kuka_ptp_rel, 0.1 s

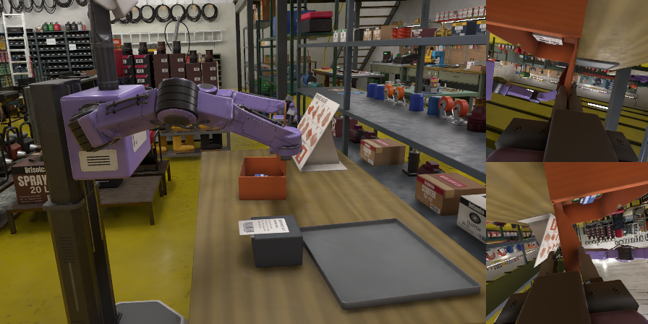R joints 112 33 46 81 37 -52 86, 602 -35 167, 11 93 -34, -99 12 0, 42. L joints 93 31 71 47 26 -100 111, 622 131 168, -18 -92 -34, 98 -19 0, 8. Torso joints 679. Base. Camera 427 -1260 486, 3 96 -28, 100 -4 -3

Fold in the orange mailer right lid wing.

R: PTP_REL {A1 -0.11, A2 -0.22, A3 0.10, A4 -0.41, A5 0.03, A6 -0.65, A7 0.26}
R: GRIP(2.2)
L: PTP_REL {A1 0.05, A2 0.08, A3 -0.02, A4 0.17, A5 -0.05, A6 0.12, A7 -0.04}
L: GRIP(0.4)
